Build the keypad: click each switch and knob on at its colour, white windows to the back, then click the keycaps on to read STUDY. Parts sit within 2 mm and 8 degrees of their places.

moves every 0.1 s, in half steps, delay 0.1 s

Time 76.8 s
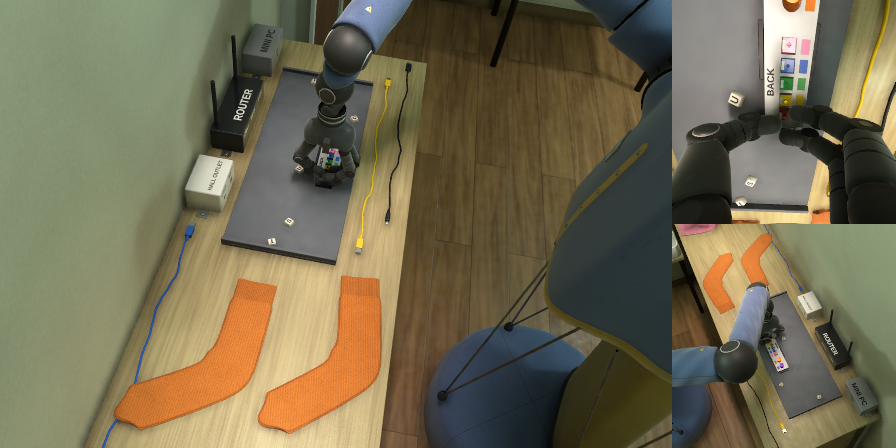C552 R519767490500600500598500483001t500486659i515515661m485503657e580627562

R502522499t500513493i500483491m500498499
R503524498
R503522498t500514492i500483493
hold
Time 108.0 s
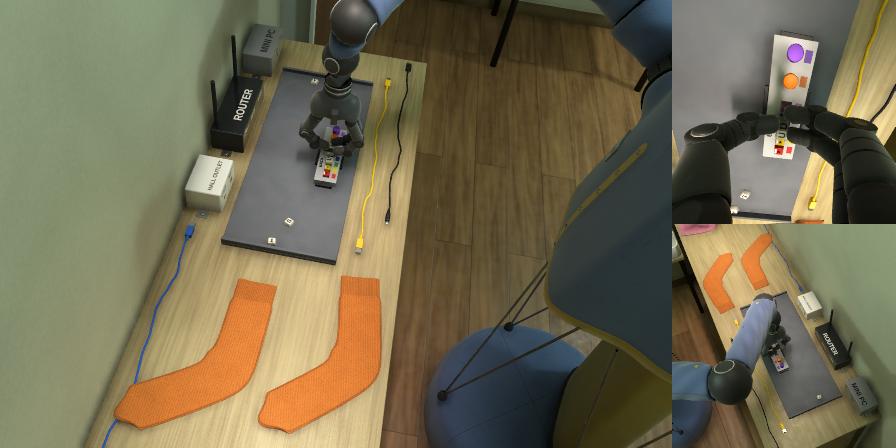C552 R522763508500600500600500493005t500484660i515509659m485514661e591625573

R500506497
R500504497
hold
hold
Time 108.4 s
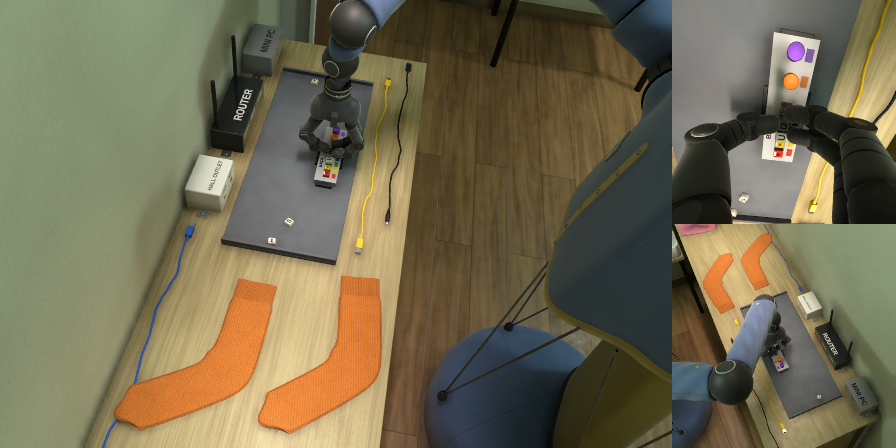C552 R521765508500600500600500493005t500484659i515509659m485515661e591626573

R502504499t500504498i500499500m500493497
R499506498t500508495i500495498m500490494
R499510498t500513492i500492496m500486492
R499516498t500514492i500492496m500485492
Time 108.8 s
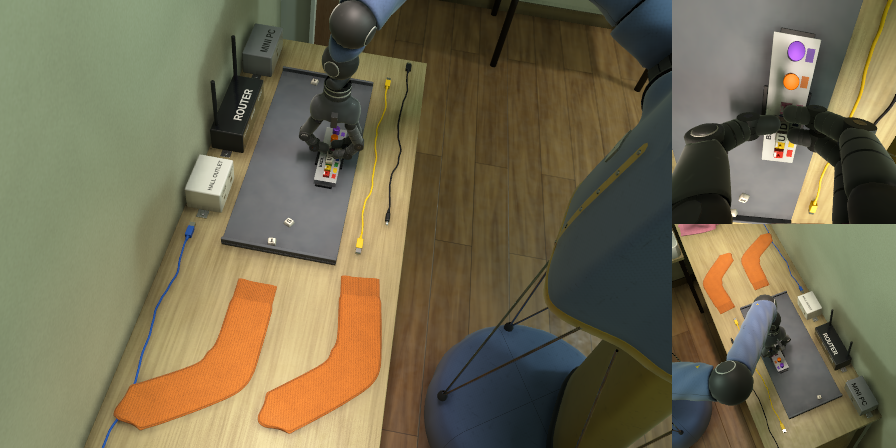C552 R521765508500600500600500493004t500485659i515506658m485516660e591627573

R500518500t500513493i500495497m500483492
R502522499t500513492i500498499m500484494
R502522499
Rt500513493
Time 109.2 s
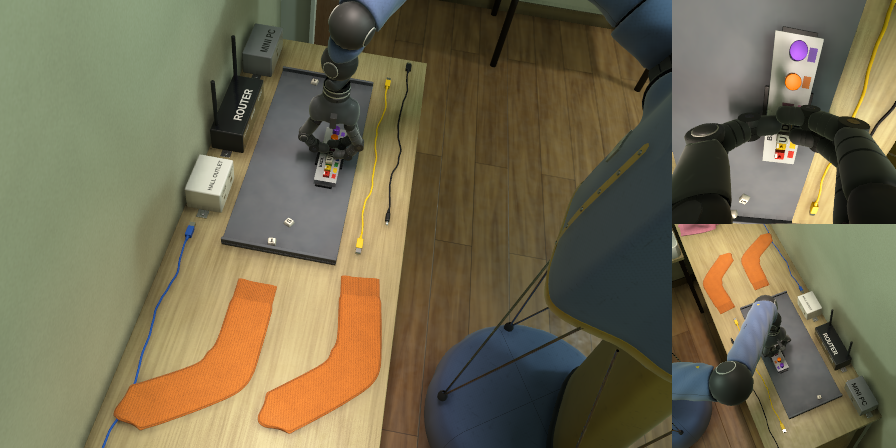C552 R521766508500600500600500493001t500486657i515500655m485518659e590627573

hold
hold
R504514499t500506497m500491498
R506506498t500499500m500499500
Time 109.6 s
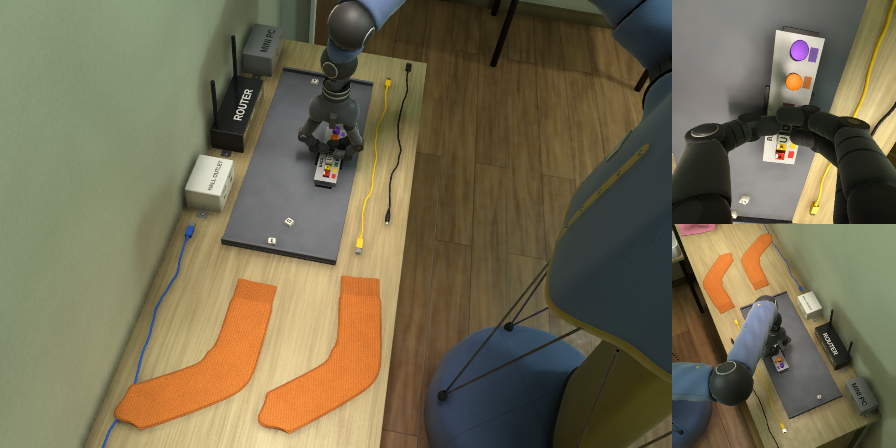C552 R521766508500600499600500493001t500486657i515500655m485518659e590627573

R506498498t500498500i500502500m500501500
R504492499t500497500i500503500m500503500
R503490498t500497500i500504500m500504500
Ri500509502m500502501
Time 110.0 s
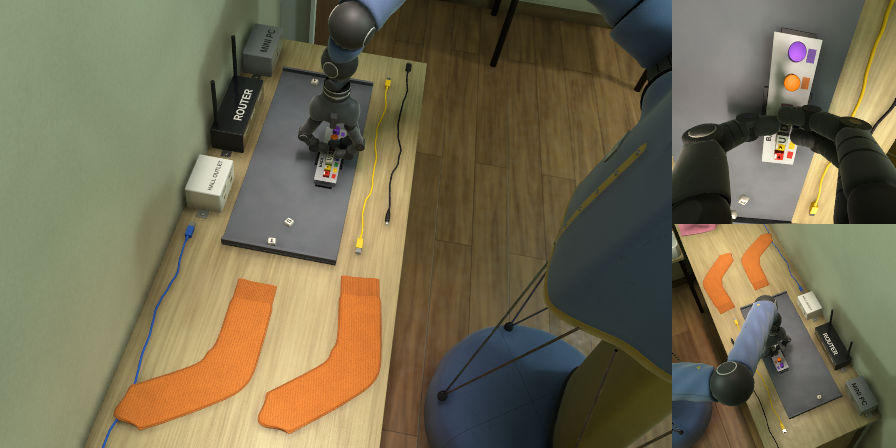C552 R521765508500600500600500493005t500483657i515502655m485519659e591627574

Rt500499501i500512504m500499501
Rt500499501i500511504m500497501
Rt500497501i500510503m500499500
R502492499502500503500t500497501m500501501
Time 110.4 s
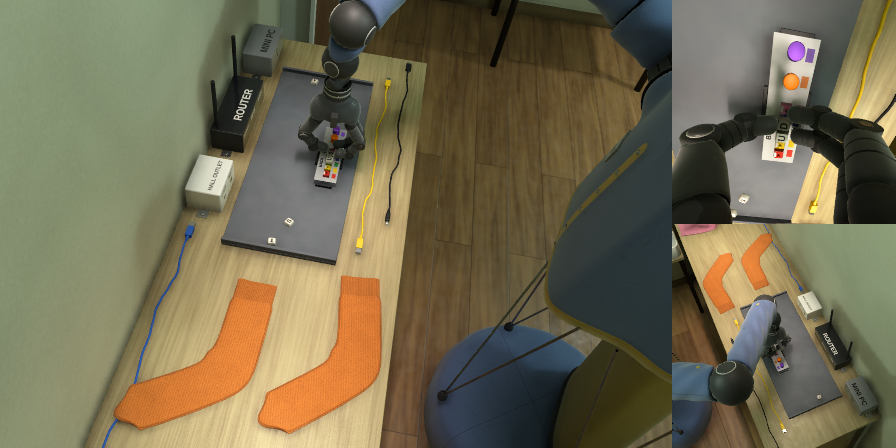C552 R521765508500600500600500493012t500481658i515514658m485519660e591626573

R501486502502500506500
R500478517505502514500i500502501
R496474538507504520500e538482527
R493478568508506524500e553486540
